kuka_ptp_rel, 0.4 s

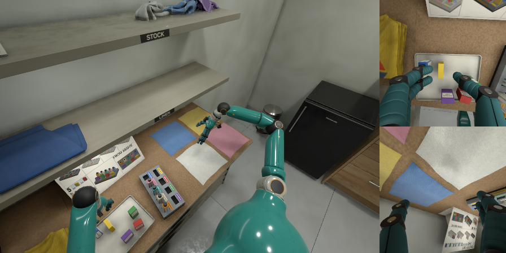R joints 141 91 -92 95 -61 67 71, 600 -253 158, 33 41 -85, -79 62 0, 126, tips 0 -75 146, 12 74 147, -12 74 147. L joints 139 97 -86 95 -78 96 -55, 537 404 149, 17 2 -99, 13 -99 0, 39, tips 0 29 146, 12 -27 147, -12 -28 147. Torso joints 293. Base. Camera 114 325 949, 50 -51 -70, -68 -74 5

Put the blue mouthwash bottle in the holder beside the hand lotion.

R: PTP_REL {A1 -0.04, A2 0.01, A3 -0.01, A4 -0.06, A5 0.04, A6 -0.01, A7 -0.09}
L: PTP_REL {A1 -4.68, A2 6.07, A3 -0.23, A4 0.28, A5 -1.99, A6 -5.06, A7 -4.29}
L: GRIP(38.9)
